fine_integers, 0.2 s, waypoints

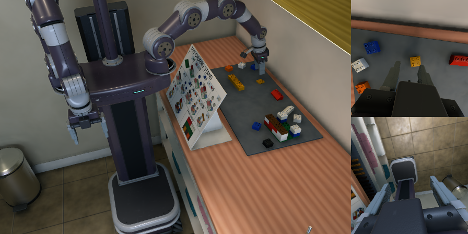R 322 -134 224, 0 0 -100, 0 -100 0, 94. L -50 731 78, -2 18 -98, 100 -8 -3, 43. Base. Camera 1152 -14 975, -73 17 -66, 27 96 -6
32156,-13445,22421,31411,0,-18,9400,-5014,73103,7816,-22046,-20214,-1646,4344,0,0,0

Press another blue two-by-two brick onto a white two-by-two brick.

32151,-13440,22411,31402,0,-29,9400,-9347,74412,7291,-20237,-21740,-1790,4344,-4,-9,0
